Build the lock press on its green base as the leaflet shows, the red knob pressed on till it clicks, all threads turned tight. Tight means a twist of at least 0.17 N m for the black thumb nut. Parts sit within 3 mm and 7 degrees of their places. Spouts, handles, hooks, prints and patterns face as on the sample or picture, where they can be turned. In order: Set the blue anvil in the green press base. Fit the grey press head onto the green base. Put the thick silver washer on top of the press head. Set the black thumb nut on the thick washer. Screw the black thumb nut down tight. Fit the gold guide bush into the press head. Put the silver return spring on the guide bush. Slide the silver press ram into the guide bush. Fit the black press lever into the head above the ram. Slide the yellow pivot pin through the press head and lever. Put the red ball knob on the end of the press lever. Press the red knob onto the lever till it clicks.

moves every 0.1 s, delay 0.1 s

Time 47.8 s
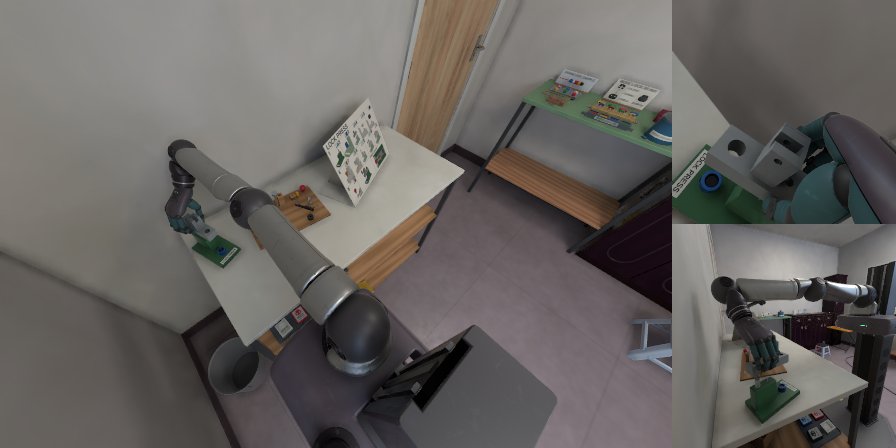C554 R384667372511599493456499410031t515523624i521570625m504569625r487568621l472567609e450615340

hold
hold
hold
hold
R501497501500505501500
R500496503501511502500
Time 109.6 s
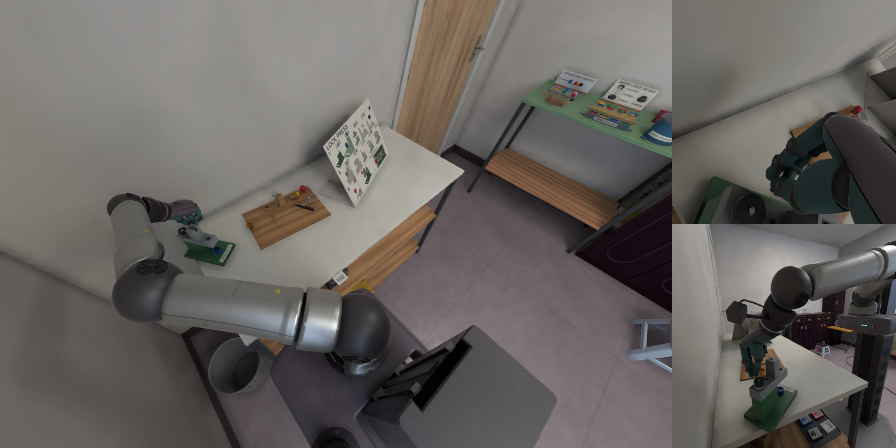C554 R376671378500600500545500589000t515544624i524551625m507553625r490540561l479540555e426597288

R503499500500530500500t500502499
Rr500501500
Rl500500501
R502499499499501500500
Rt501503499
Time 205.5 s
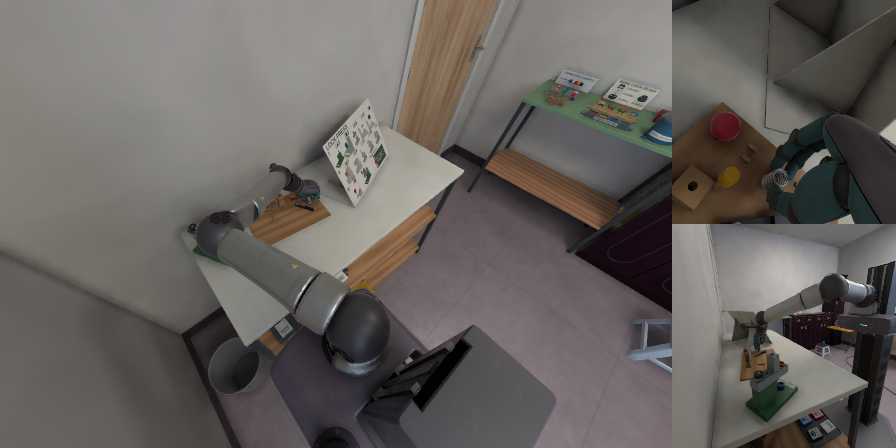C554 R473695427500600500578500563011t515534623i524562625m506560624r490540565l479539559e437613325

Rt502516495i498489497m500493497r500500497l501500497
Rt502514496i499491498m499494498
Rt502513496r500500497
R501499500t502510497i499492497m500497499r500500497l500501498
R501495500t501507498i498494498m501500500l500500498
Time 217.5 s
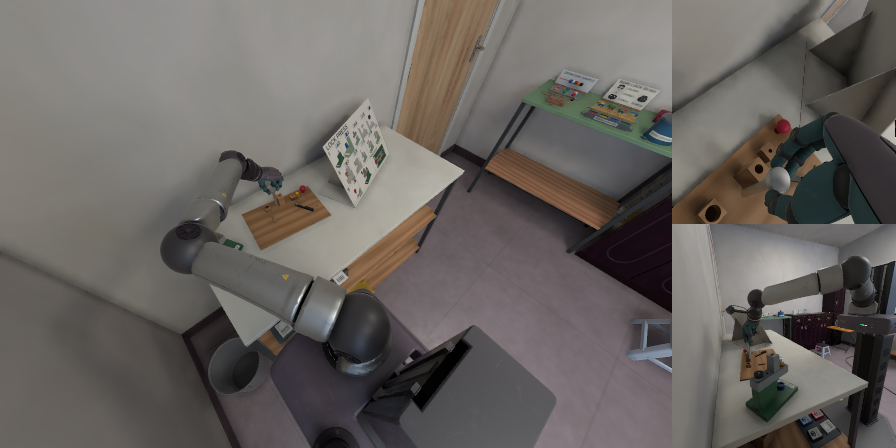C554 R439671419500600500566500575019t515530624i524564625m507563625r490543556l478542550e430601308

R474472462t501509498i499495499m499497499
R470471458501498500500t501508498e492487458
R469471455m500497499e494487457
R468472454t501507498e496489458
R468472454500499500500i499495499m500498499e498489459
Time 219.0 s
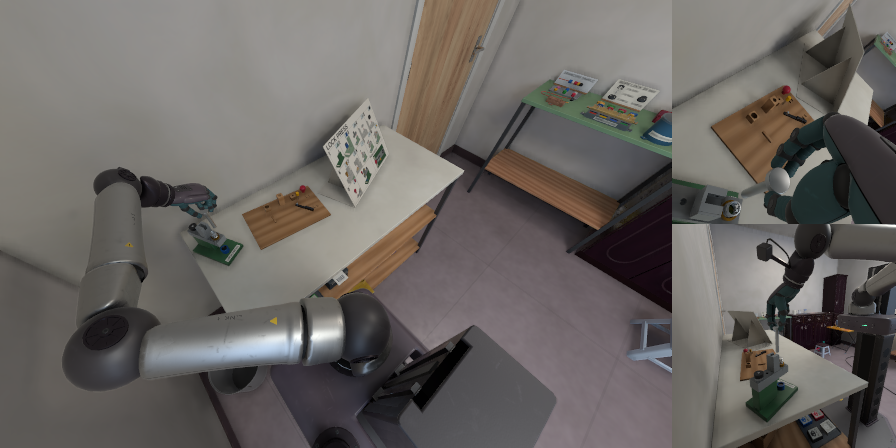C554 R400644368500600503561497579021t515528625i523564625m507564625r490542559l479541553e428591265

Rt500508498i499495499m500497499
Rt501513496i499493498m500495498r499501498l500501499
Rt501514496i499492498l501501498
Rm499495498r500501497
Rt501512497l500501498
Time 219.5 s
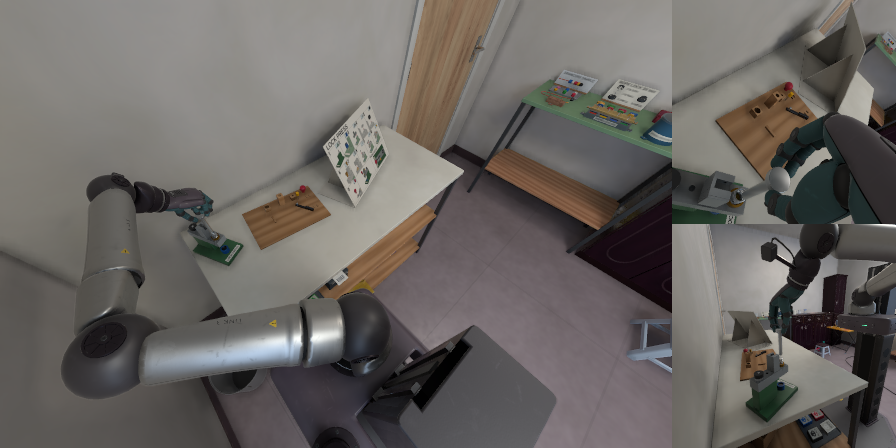C554 R398645366500600503561497579019t515530624i524564625m507563624r490542559l478541554e428591264

R502502500r500501498
R502505501501500500500t501511497i499493498l500501498
R502505501
Rt501510497m500496499r500501499
hold
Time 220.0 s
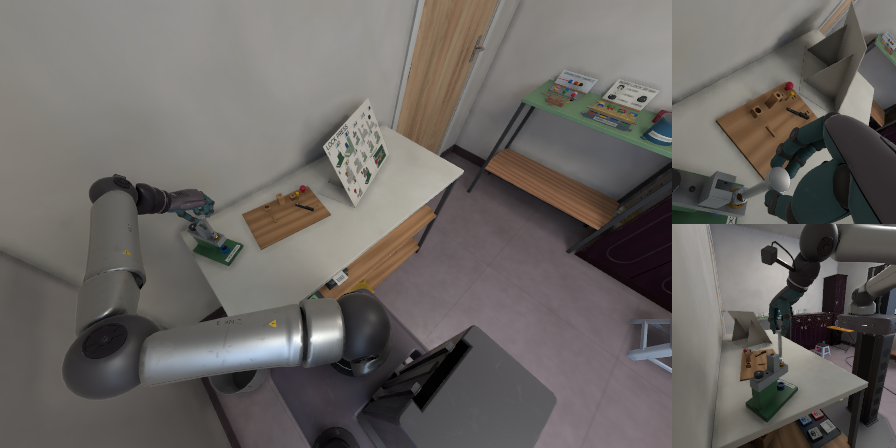C554 R398646366501600504561497579019t515530624i524564625m506563624r490543557l478542551e427592264

Rt501510498i499494498
Rt501509498
R501500500m500497499
R501503500t501509498i499495499
R501507499t501508498
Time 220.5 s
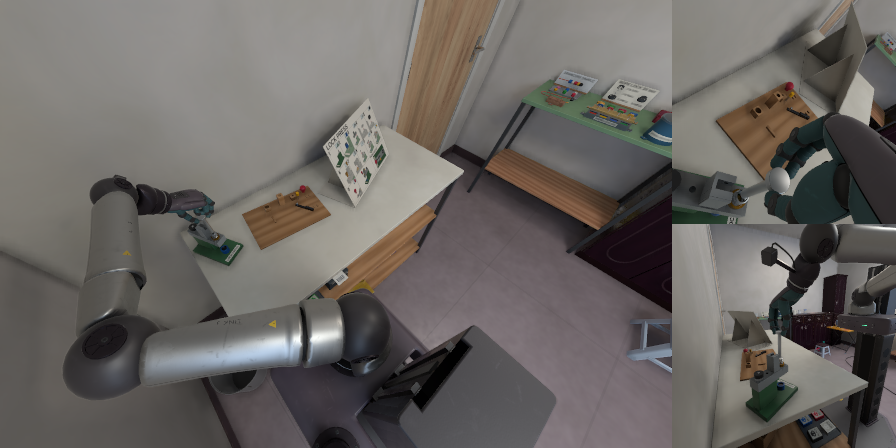C554 R398647366501600504561497579019t515529624i524564625m506563625r490543556l478542551e427593264

R502512499m501498499
R502516499t501507498
R502514500i499496499r500499500l500500501
R502511500t501506499r500499501
R502507500l500499501
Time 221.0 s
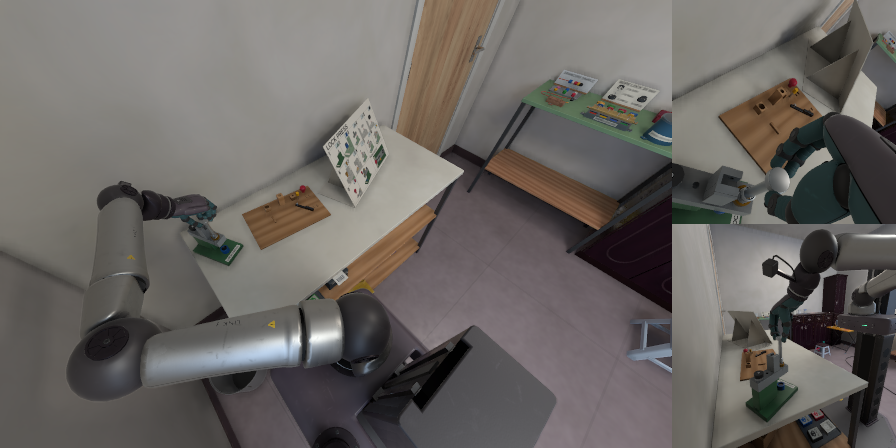C554 R398652366501600504561497579020t515529624i524564625m507563625r490543556l478542551e427595263

R502506500t501507498
R501503500
hold
hold
Rt501509498i499494498m499497499
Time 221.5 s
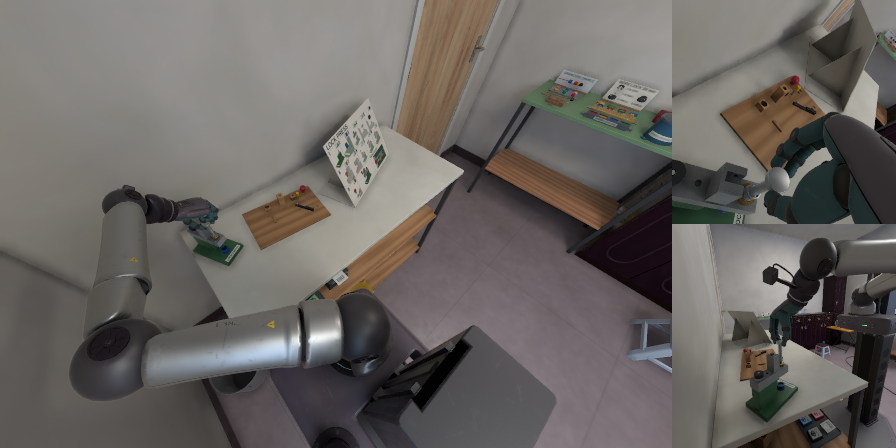C554 R398655366501600504561497579020t516529624i524564626m507563625r490542557l478541552e426596263

Rt501511498m499496499l501501500
R502500500r500501499
R502505500i499494498l500501499
R502511500t501509498
R501517500t501507498i499495499m500498499
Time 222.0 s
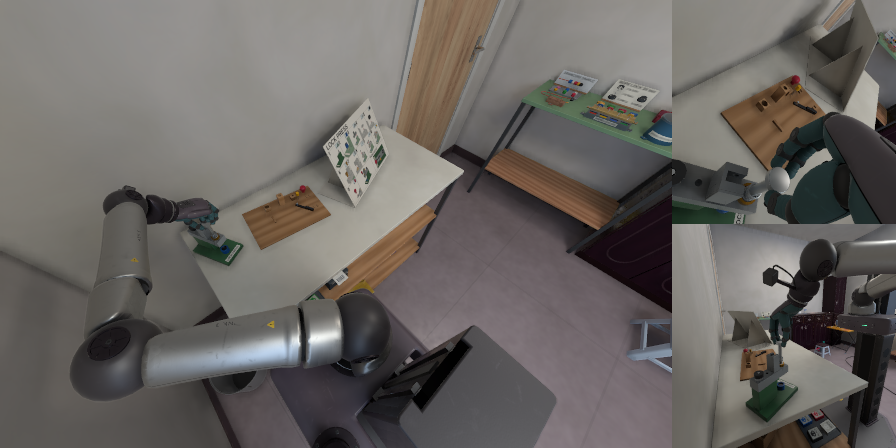C554 R398656366501600504561497579019t516530625i524564625m506563625r490543556l478542551e426596263

R501521500t500505498i499496499l501499501
R501521500t500504499m501499500r500499501e497515500
R501519500i500497499r500499502l501499502
R501515499t501508498i500495499m500498499
R502510499t501509498r499500500
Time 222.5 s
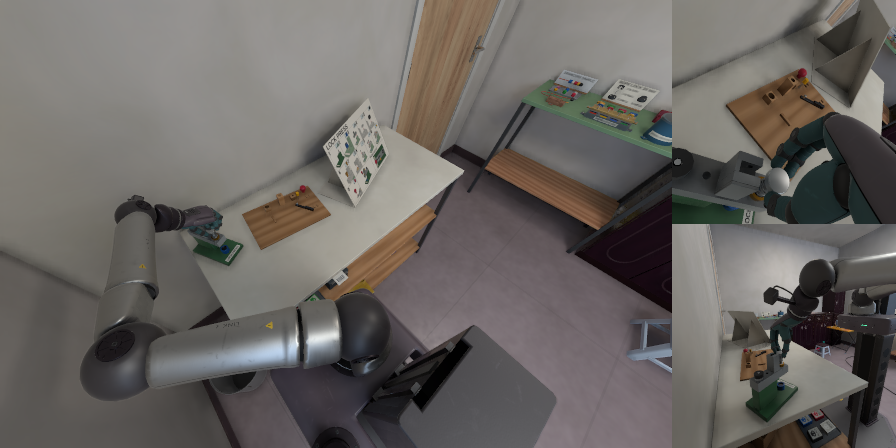C554 R398665366501600504561497579020t515529624i524564625m506563625r490542558l479541553e425602263

R502506499i499495499m500497499l500501499
Rm500497499
R501500500
Rt500507499
Rt500506499m500498499l500499500
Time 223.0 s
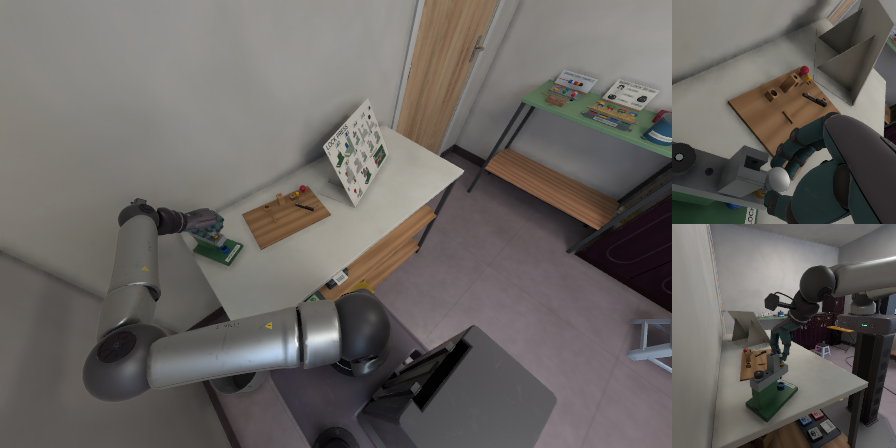C554 R398667366501600504561497579019t515529624i524564626m506563625r490542557l478542552e425602263

Rt500505499i499497499
Rt500502500i500499500m500499500l501500500
Rt500499500i500501500m500501500l500501500
Rt500497499i500504500m500504500
Rt500495499i500505500m500506500
Rt500494500i500507500m500507501r500498503l500500501
Rt500496500i500504500r501498504l501498505
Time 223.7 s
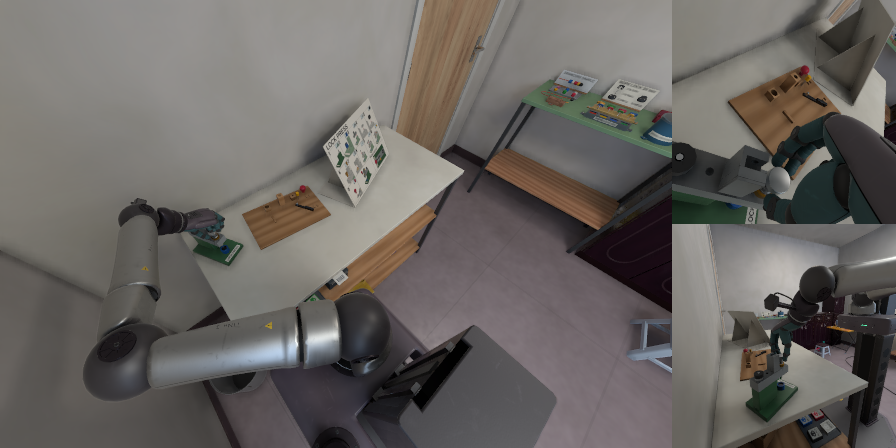C554 R398667366501600504561497579028t515525624i524568626m506567625r489542557l478542552e425602263

Rr501497504l501498503
Rr500500505l501497504
Rr500500504l501499503
Rl500499504
Rr500500502l500500502
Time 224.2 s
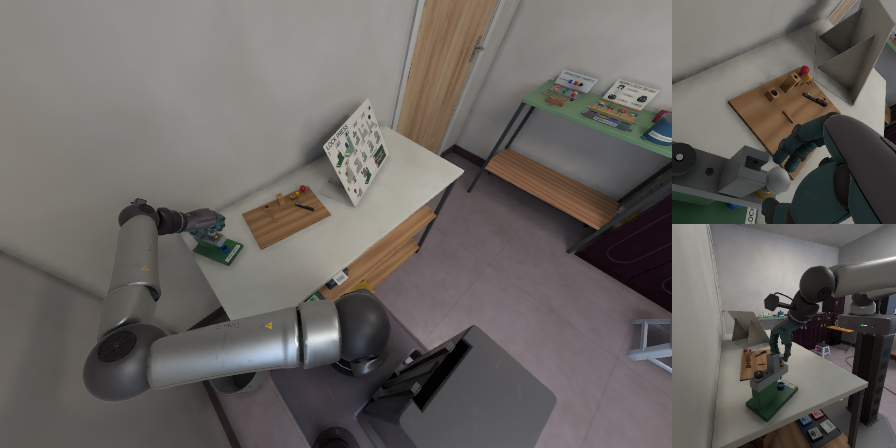C554 R398667366501600504561497579034t515522624i524571626m506571625r490540564l479539558e425602263

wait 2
R502490500t500504500i500494500m500495500
R505482502
R518479512500498500500t500504500m500495500
R534483524500496500500t500501500i500499500m500499500
R548492534499495500500t500506499i500496499m500496499r500500499e501486513
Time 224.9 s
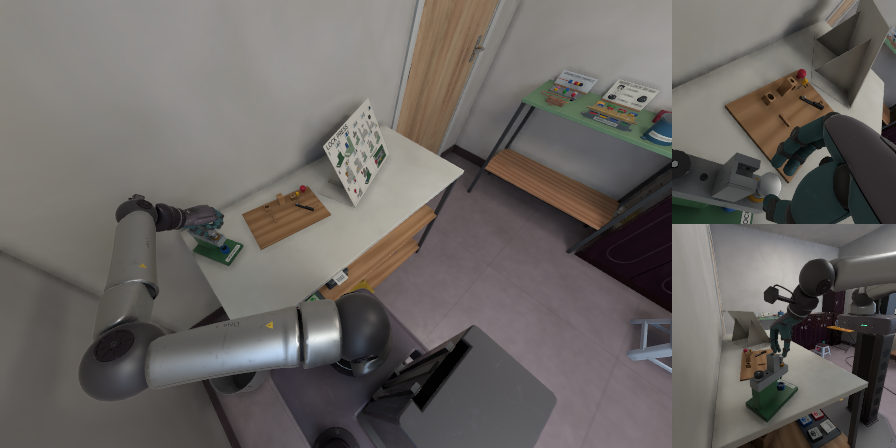C554 R401662368501600504560497580025t515526624i524566626m506566626r490540566l478539559e426598264

R555501538499495500500t500502500i500499500m500499500r500500501e501486517
R557509540499495500500t500506499i499496499m500496499r500500499e500489523
R557512540500494500500t500499500i500502500m500502500r500500501
R557515540500494500500
R556516539500494500500t500498501
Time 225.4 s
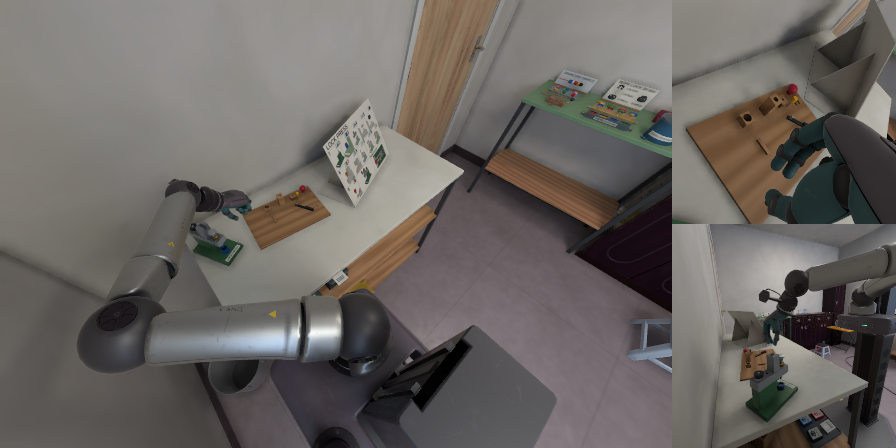C554 R422663383500600502554498584017t515531623i523563625m506563625r490540565l478539559e426593272

R556518539499495500500t500499501
R556519539500495500500e507489547
R555521539500495500500e511489552
R555523538500495500500e515489556
R553525538499495501500e520488560
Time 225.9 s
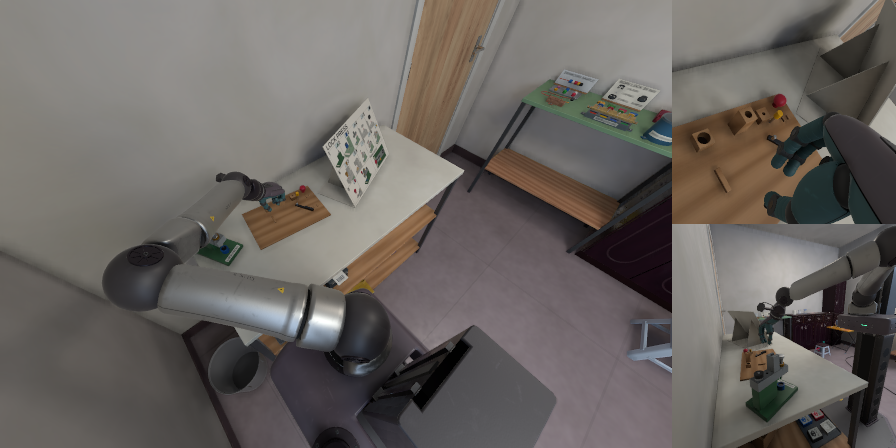C554 R446671400500600501547499588022t515528624i524565625m506566625r490540566l478539559e429587291

R553527537499495500500e524491562
R549529534500495500500e527494560
R543530530500495500500e528497555
R532528521
R520523513
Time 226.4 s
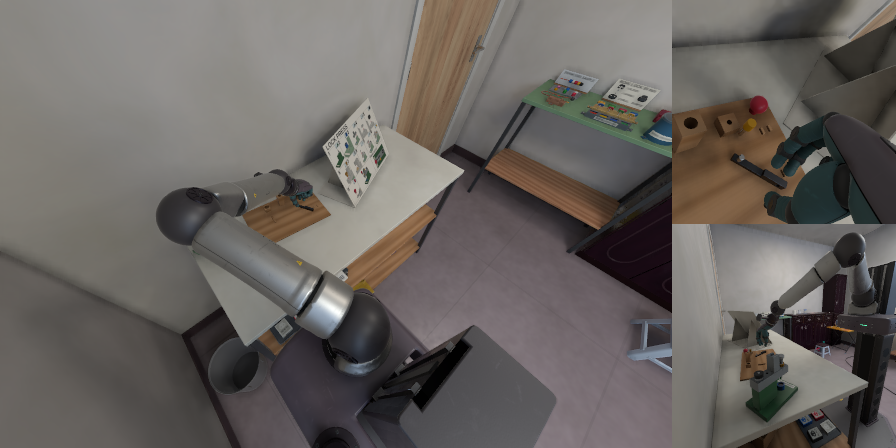C554 R469685416500600500539500592022t515528625i524566625m506566625r490540566l478539559e442583321

R509514506
R504506502
hold
hold
R501504500500499500500
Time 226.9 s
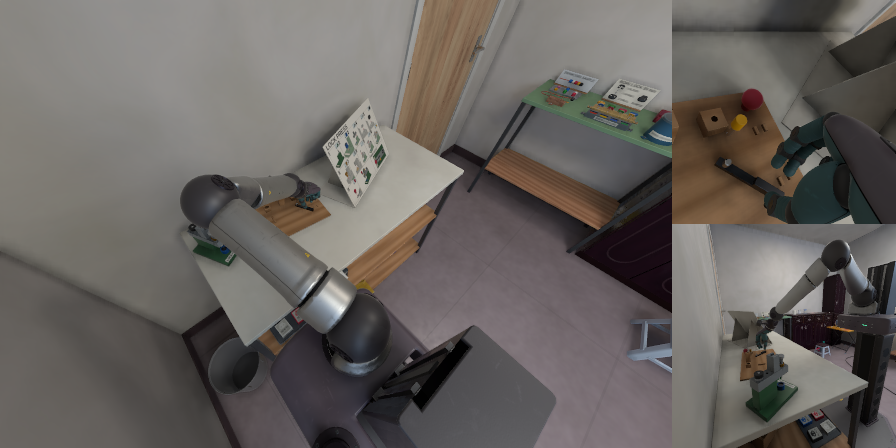C554 R472690418500600500539500592022t515528625i524566625m506566625r490540566l478539559e444585324

R500508501
R500514501
R500516501
R500515500
R500512499
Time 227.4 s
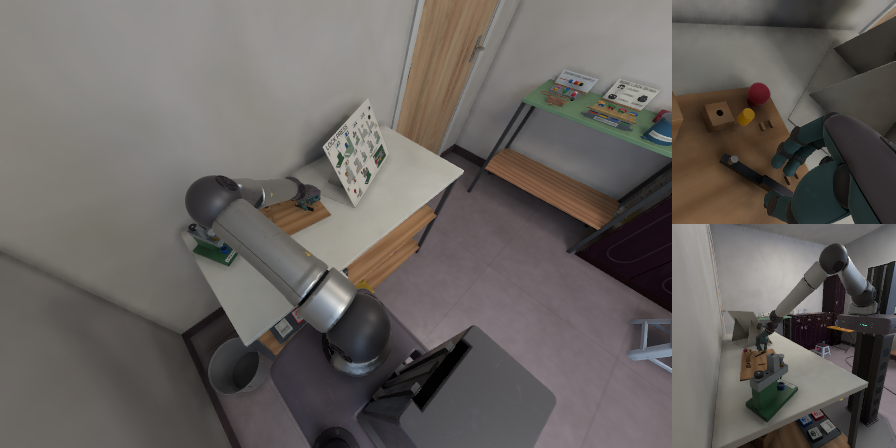C554 R472695419500600500538500593022t515528625i524566625m506566625r490540566l478539559e444587326

R501507499
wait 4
R501501499
hold
hold
Rt500506500i500496500m500495500
hold
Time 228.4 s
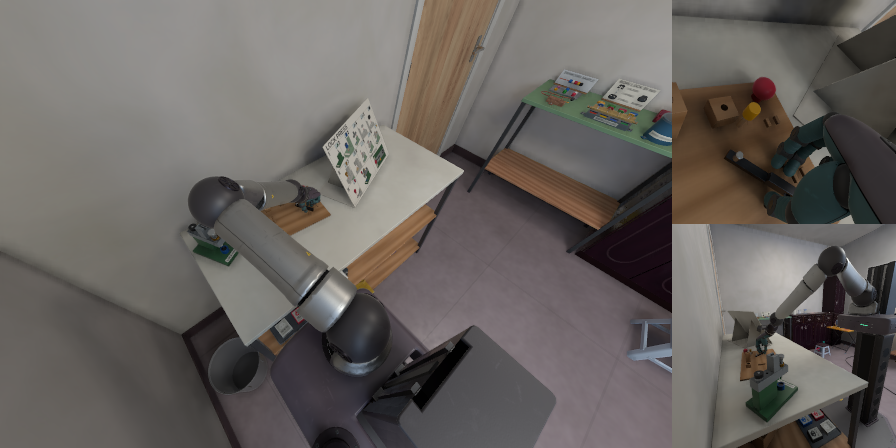C554 R472697419500600500538500593022t515528625i524565625m506566625r490540566l478539559e444589327

Ri500496500
Rt500507499i500496500m500495500
Ri500496500m500495500
Ri500496500
Rt500505499i500499500
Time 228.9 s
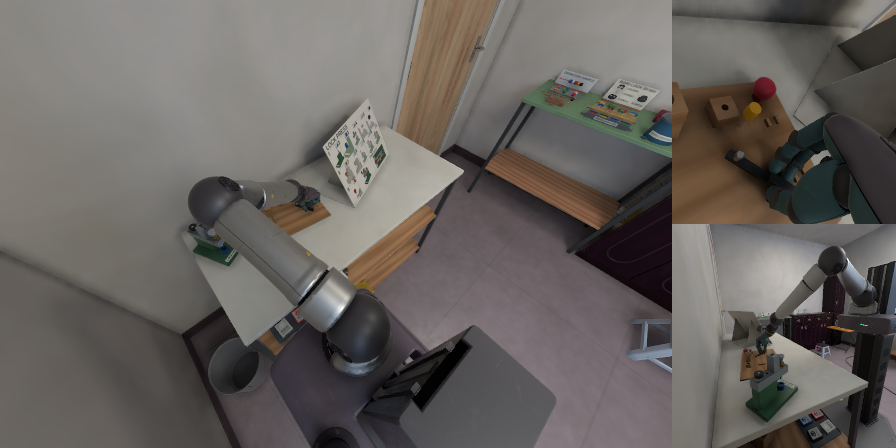C554 R472697419500600500538500593009t515534625i524559625m506558625r490540566l478539559e444589327

Rt502517495i499494498m500494497r500501498l501501499
Rt503528488i498489495m499489494r500500497l501500497
Ri497488495m499488493l501500497
Rt502523490m499488494r500500497l501500497
Rt502521492r500500497l501500498
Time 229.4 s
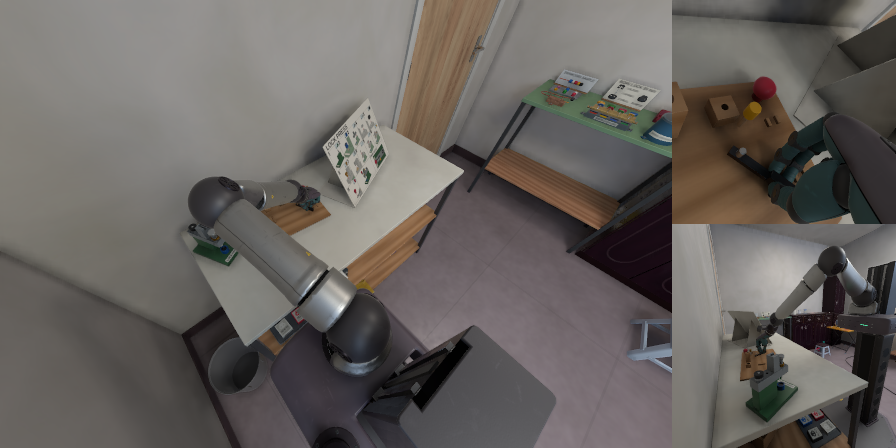C554 R472697418500600500538500593004t515538624i523557625m506556625r490540564l479539557e444589327

R501498500t502520492i499489496m499489495r500500497l500500498
R501494499t502519492m499490495r500500497l500500498
R501488499t501518493i499490497m500491496l500500498
R501483500t501517494i499491497r500501497l500501498
R501484500t501516494m500492496
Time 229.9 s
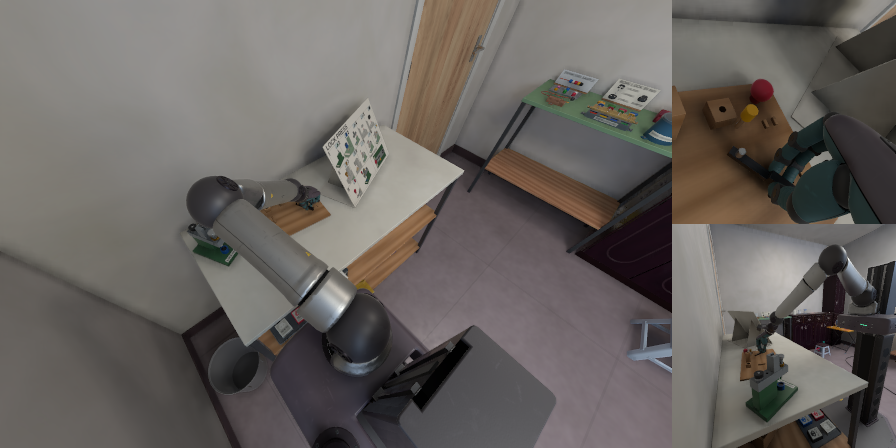C554 R472695418500600500538500592004t515538624i523557625m506556625r491540559l479539553e444588327

Rt501515494i499492497l500501499
Rt501513496i498494498m499493497r499501498l500501499
Rt500512496
Rm500494497l500501499
Ri499494498r500502499
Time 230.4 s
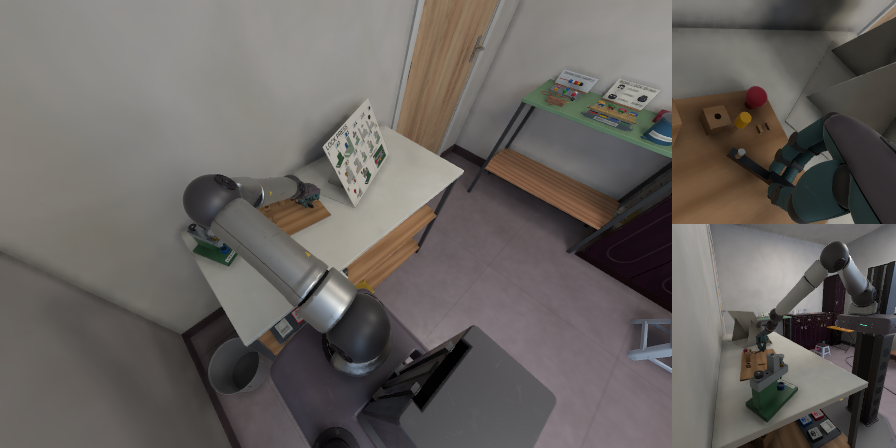C554 R472692418500600500538500592005t515537624i523557625m506556625r490541556l478541551e444586325

Rt501512496
hold
hold
R500499499
hold
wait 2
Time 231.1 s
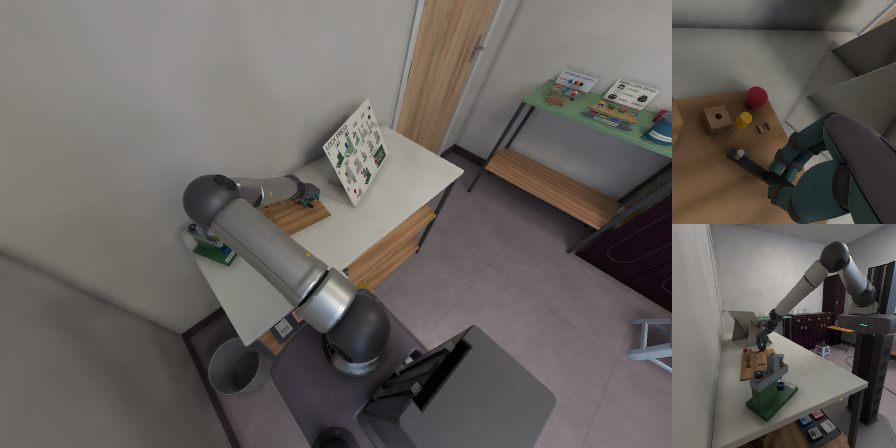C554 R472692418500600500538500593005t515537624i523557625m506556625r490543556l478541551e444586325

R497495497500495501500
R493490493500489501500
R488485490501483502500
R485484487501479501500
R483484486500477502500
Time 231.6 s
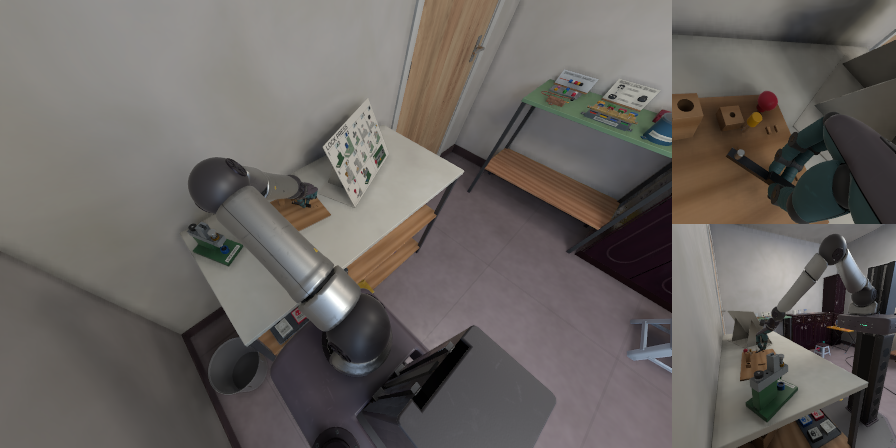C554 R468688415499600500522500598005t515537624i523557625m506556625r490543556l478541551e454573328

R481485486500476502500
R481485487500476502500
R481486487500476502500
R481486486500476502500
R482486486500477502500
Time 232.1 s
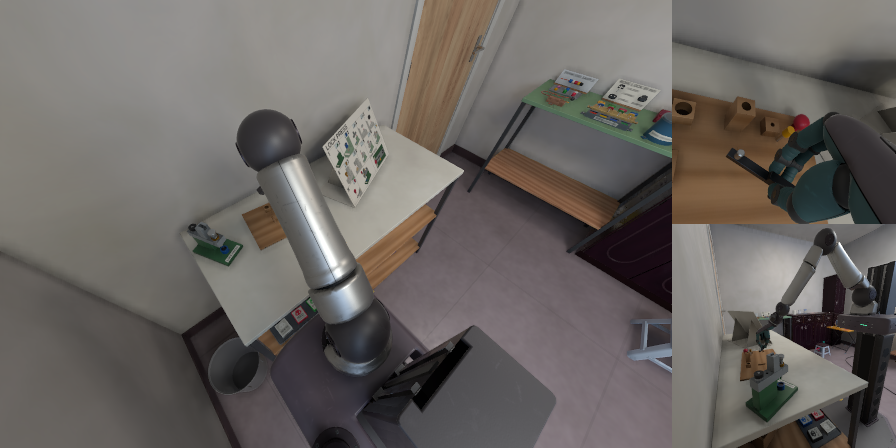C554 R459683410497600499486500599005t515537624i523557625m506556625r490543556l478541551e479558334

R482486486500477502500t500511496m499495498
R482487486500477502500
R481487486500476502500
R482487486500476502500
R482487486499476502500t501513496m500493497
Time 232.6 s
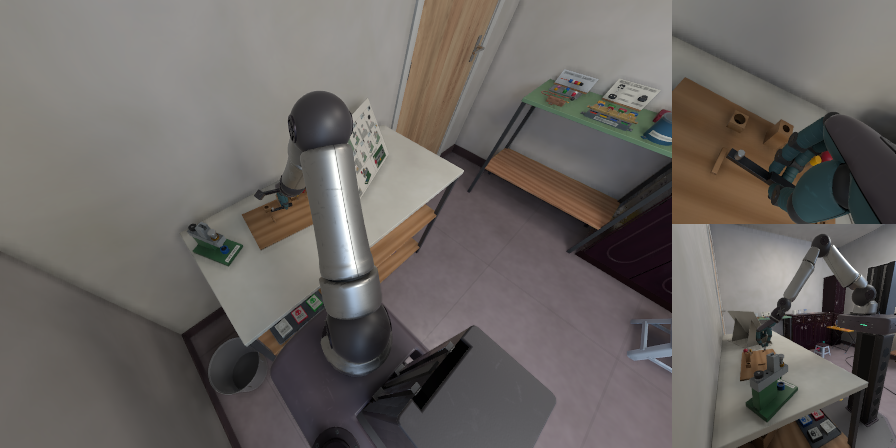C554 R450677404496600498452499588005t514537624i523557625m506557625r490543556l478541551e498555338

R482488486499477501500i499493498
R481489486499477501500t501514495i499493497
R481489486499476501500
R482489486499476502500t501513496i499494498
R482488486499476502500t501512496
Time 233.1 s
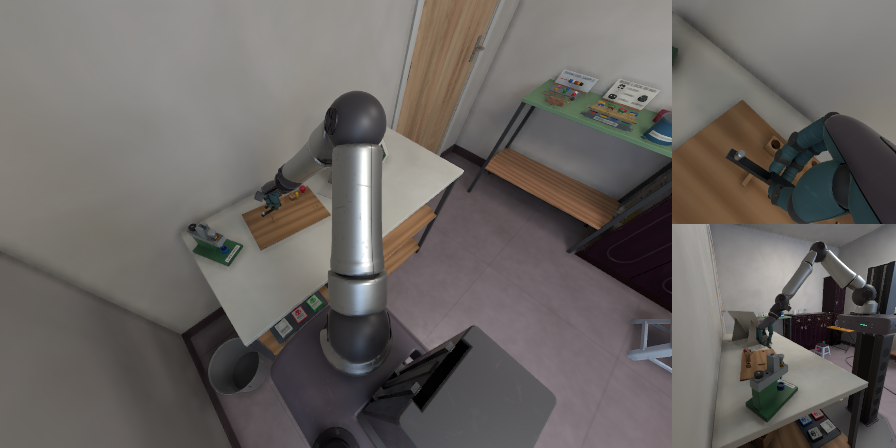C554 R443673399496600496427500568005t514537624i523557625m506557625r490543556l478541551e509557341

R482489486499477502500t501513496
R481489486498477501500t501512496e510512509
R481489486498477501500m500494497
R481489486499476501500t501511497i499495498
R481489485499476501500t501510497
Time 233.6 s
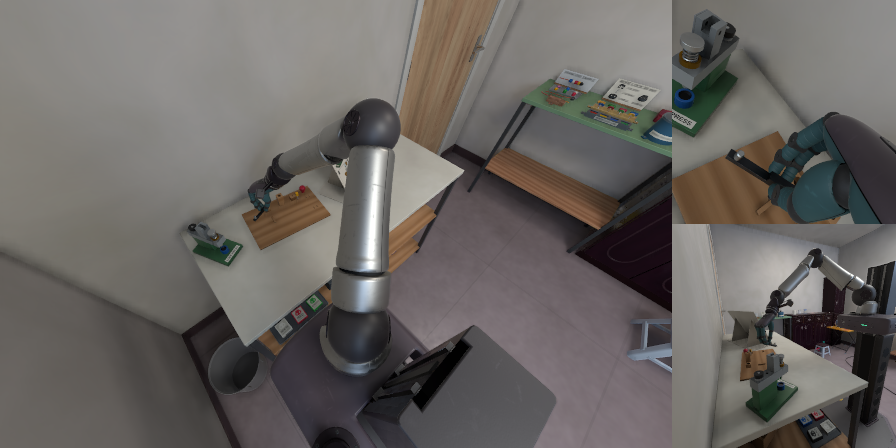C554 R434668393496600492408499539005t514537624i523557625m506557625r490543556l478541551e516562345

R481490486499476500500m499495498
R481489486498477500500t500509497i500496498
R481490486498477500500
R481490486498477501500i500496499
R481490485499476501500t501510497i499496499
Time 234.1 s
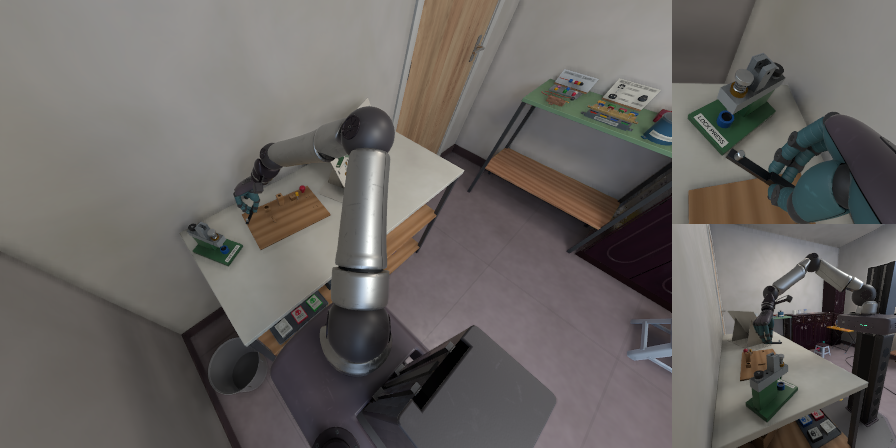C554 R425664387499599489400499500005t514537624i524557625m506557625r490543556l478541551e515569350

R481490485499476500500t501512496i499495498m500494497
R481490485499476500500
R481491486499477500500t501511496i499495498
R481491486499477500500
R481491486499477499500t501513495
